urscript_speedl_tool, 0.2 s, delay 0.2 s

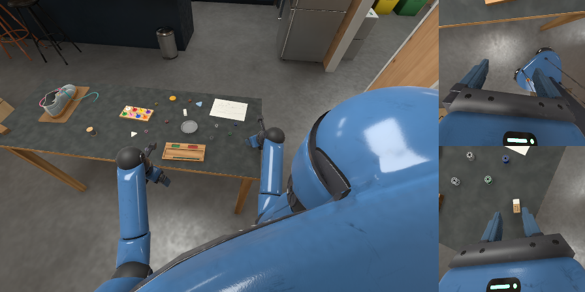R 161 750 536, -20 83 52, 91 -3 40, 43. L -254 699 312, 3 99 16, 92 3 -40, 94. Base. Camera 1625, 0 83 56, 100 0 0

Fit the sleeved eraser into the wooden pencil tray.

speedl(in_tool([-0.001, 0.002, 0.002, 0.00, 0.02, 0.03]), a=5) # right
rq_move(140) # right
speedl(in_tool([0.000, 0.000, 0.000, 0.00, 0.00, 0.00]), a=5) # left
rq_move(0) # left
set_base([0.000, 0.000, 0.00])
